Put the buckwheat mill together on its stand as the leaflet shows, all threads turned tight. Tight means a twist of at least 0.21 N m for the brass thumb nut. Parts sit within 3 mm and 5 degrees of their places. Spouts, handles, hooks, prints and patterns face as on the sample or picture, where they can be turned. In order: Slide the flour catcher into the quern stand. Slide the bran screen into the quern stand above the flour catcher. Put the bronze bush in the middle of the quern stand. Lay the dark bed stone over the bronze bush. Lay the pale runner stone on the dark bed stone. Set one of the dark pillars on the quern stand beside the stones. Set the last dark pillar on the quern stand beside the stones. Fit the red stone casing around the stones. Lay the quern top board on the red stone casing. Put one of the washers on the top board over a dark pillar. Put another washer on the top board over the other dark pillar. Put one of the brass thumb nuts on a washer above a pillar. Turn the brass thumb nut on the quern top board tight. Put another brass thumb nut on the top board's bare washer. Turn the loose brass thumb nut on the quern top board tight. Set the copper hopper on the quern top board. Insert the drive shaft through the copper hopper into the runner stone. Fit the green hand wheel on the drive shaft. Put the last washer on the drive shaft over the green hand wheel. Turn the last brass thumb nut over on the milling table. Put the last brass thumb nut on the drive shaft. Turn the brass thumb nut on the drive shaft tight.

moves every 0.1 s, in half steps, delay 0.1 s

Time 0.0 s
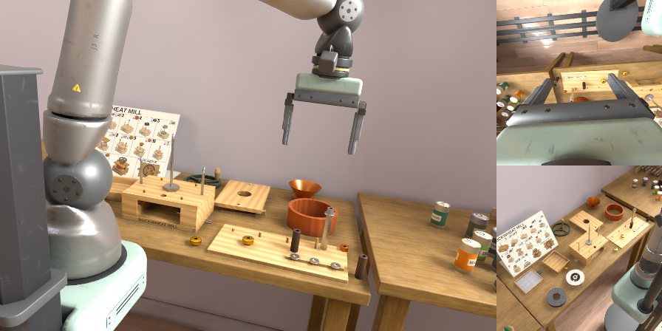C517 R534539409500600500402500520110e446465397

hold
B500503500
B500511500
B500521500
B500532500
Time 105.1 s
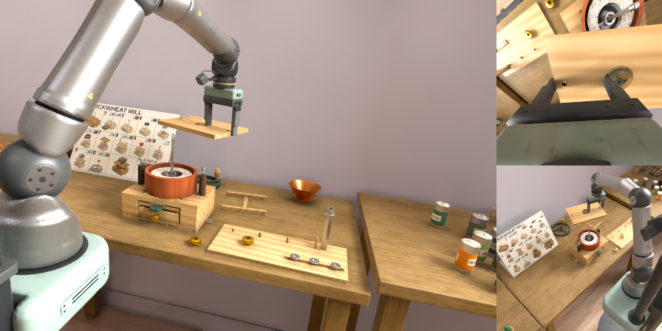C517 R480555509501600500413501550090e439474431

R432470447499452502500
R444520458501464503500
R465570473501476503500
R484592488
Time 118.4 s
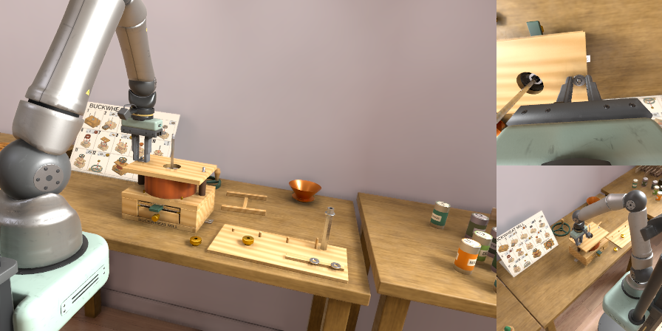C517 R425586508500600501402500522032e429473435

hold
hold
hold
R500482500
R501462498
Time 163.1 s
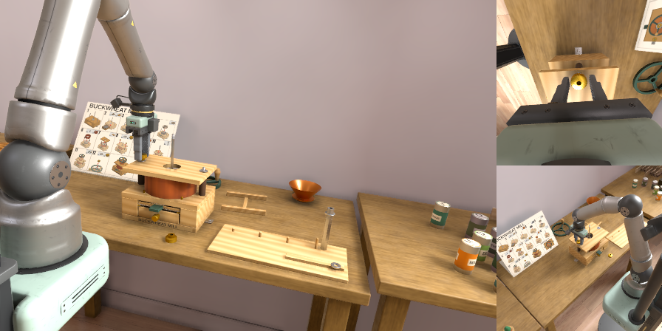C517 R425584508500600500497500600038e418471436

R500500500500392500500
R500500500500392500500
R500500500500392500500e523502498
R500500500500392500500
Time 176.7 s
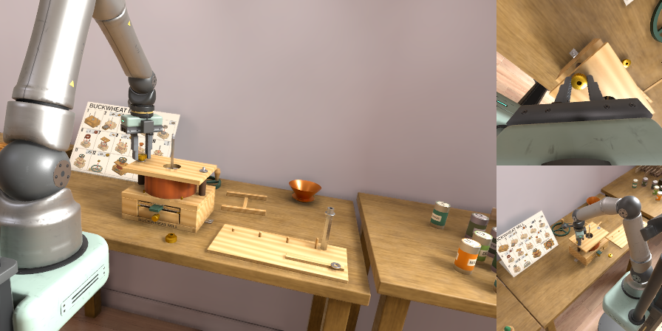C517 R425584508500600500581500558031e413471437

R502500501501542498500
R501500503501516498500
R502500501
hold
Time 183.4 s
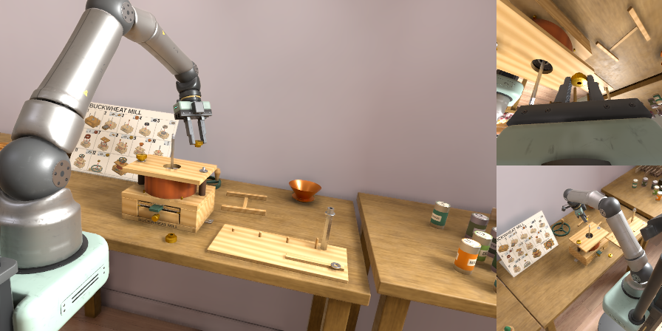C517 R468569516528590466577500564030e420484457

R529502421499482502500
R525526431500484500500
R520536446500488500500
R513536461500492500500
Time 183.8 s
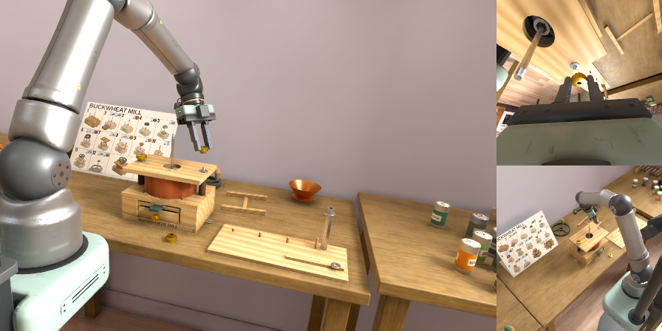C517 R473573500531590470568500573030e420477447

R508532479
R502524494
R500512500
R500502500
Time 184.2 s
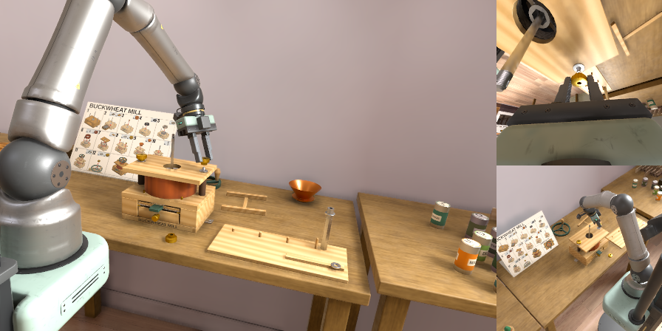C517 R474578497532590470567501574030e420477447

hold
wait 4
R500502500
R500506500
R500510500
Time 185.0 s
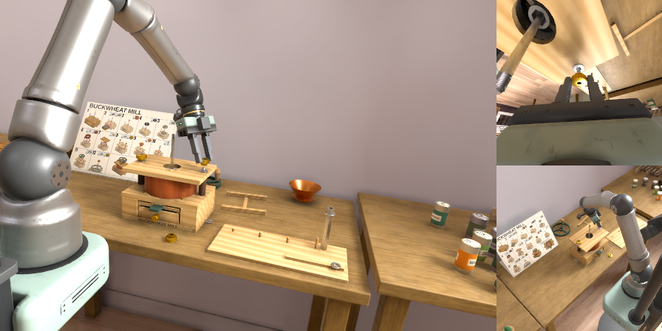C517 R474579497532590470567500574030e421477447

R498512499
R498512499
R500510500
R500510500
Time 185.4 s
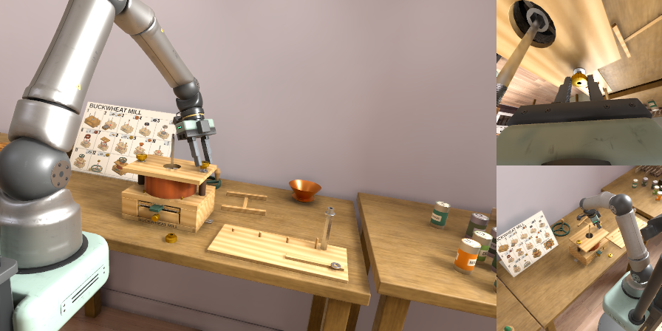C517 R474581497532590470567500574030e421478448

R500508500
R500500500
hold
hold
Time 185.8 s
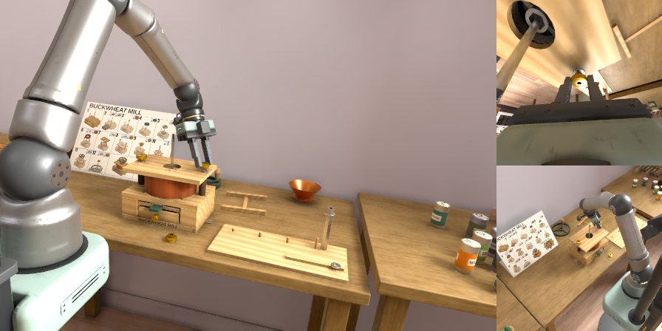C517 R474582497532590470567500574030e421478449

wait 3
R499500502500500500510
R499500502500500500508
hold
hold
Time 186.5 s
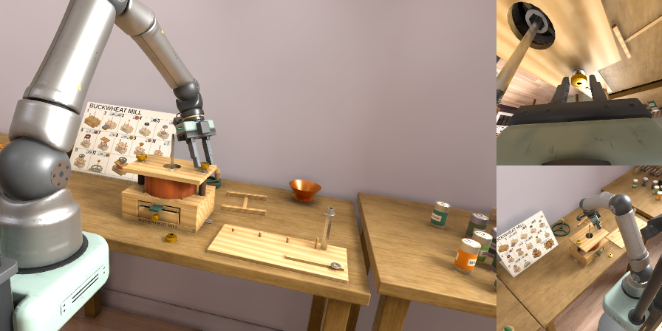C517 R474582497532590470567500574038e421478449

R500500500502500501500
R500500500506500506500
R500502500510500514500
R501502498516500520500
R500502500521500523500
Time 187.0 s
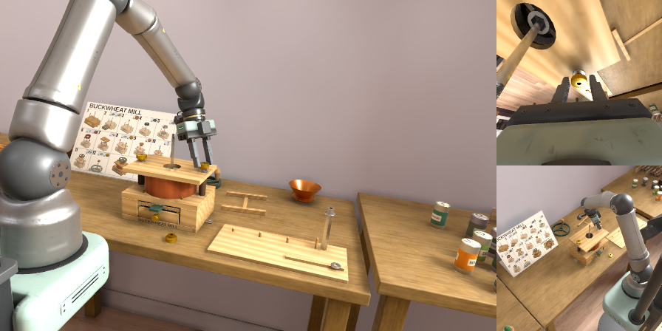C517 R474582497526594475567501574038e423476445

R497500501524500525500
R499502502523500524500
R499502502519500522500
R499502502515500517500
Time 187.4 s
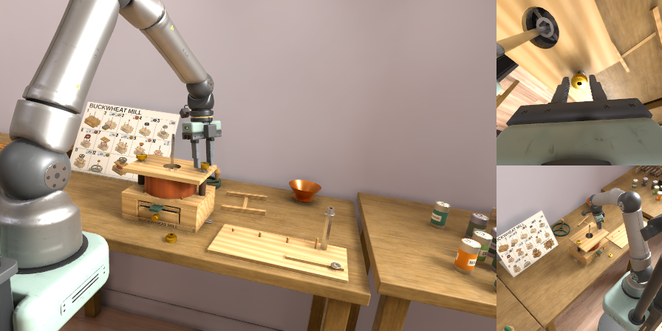C517 R474582498508599492567500574038e428474439

R500500500511500512500
R500500500507500507500
hold
hold
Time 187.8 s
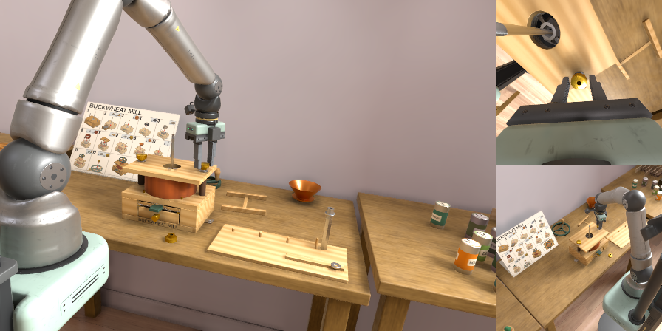C517 R474583498500600500567500574038e430474437

hold
R500500500500492500500
R500500500500456500500
R500500500500420500500
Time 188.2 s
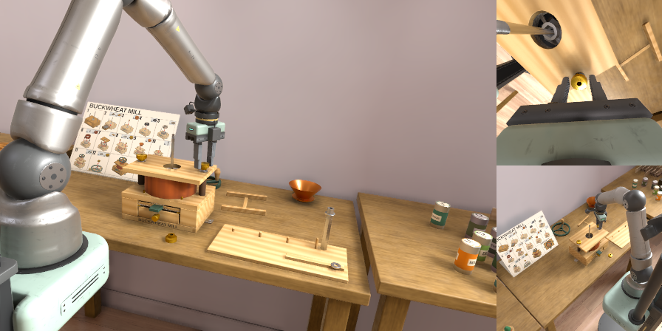C517 R474583498501600500556500583038e430474436

R500500500499404502500
R500500500499402502500
R500500500500402500500
R500500500500400500500
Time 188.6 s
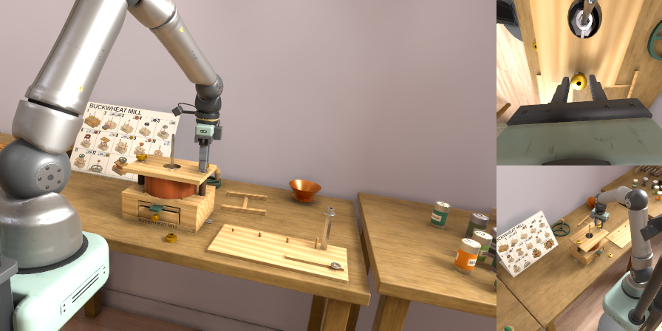C517 R474583498500600500485500599038e433474434

R500500500500400500500
R500500500500400500500
R500500500500400500500
R500500500500400500500e523502486
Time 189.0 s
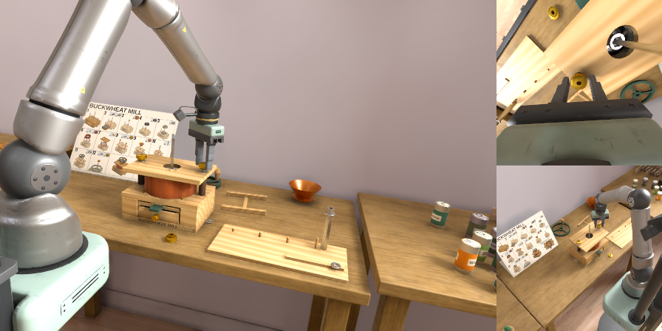C517 R474583498500600500420500560038e436474432

R500500500500402500500
R501500498500402500500
R500500500500400500500
R500500500500400500500
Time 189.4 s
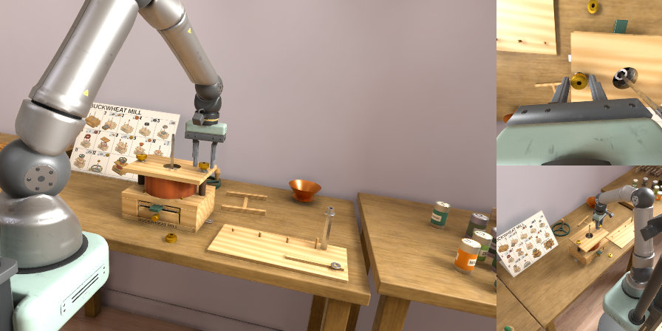C517 R474582498500600500401500488038e441474430

R500500500500400500500
R500502500500402500500
R500500500500402500500
R500500500500400500500
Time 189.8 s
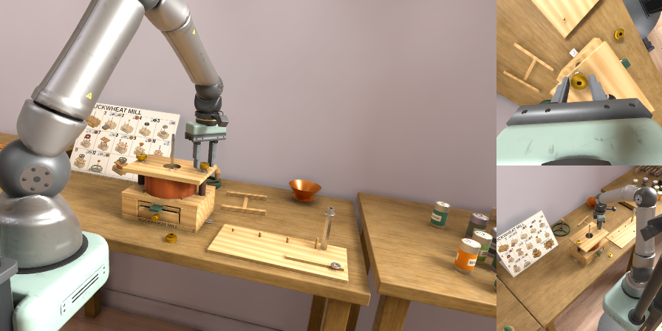C517 R474583498500600500436500423038e445475427

R500500500500400500500
R500500500500402500500
R500500500500402500500e528510485
R500500500500400500500
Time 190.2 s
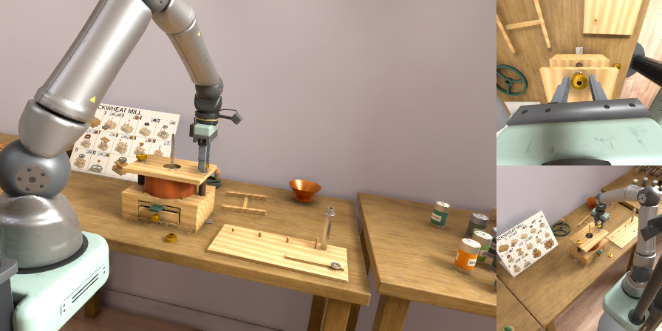C517 R474583498500600500507500400038e450477425

R502500501500400500500
R500500500500408500500
R500500500500444500500
R500500500500482500500
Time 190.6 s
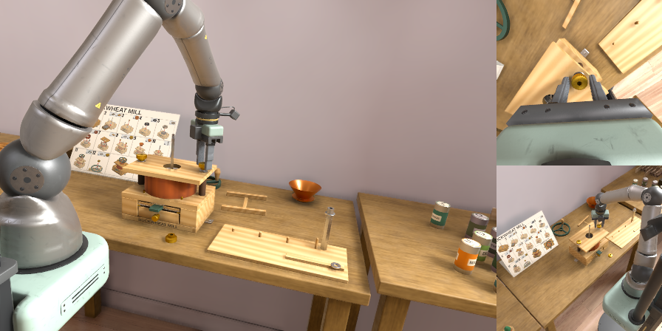C517 R474583498500600500564500423038e455479422

R500500500
R500500500500500500483
hold
hold
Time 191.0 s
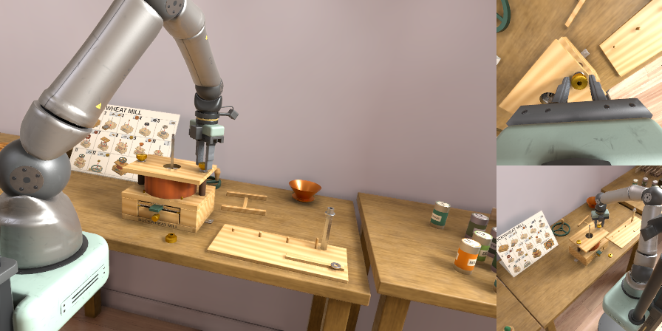C517 R474583498500600500565500424031e455479422

hold
R500500500500508500500
R500500500500546500500
R500500500500586500500
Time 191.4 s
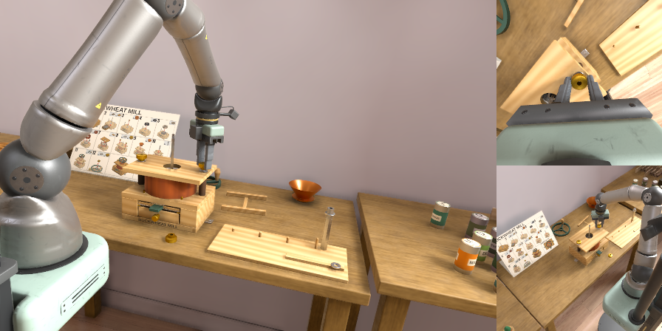C517 R474583498500600500553500415031e453478423

R499502502500604500500
R499502502500608500500
R499502502500608500500
R499502502500608500500
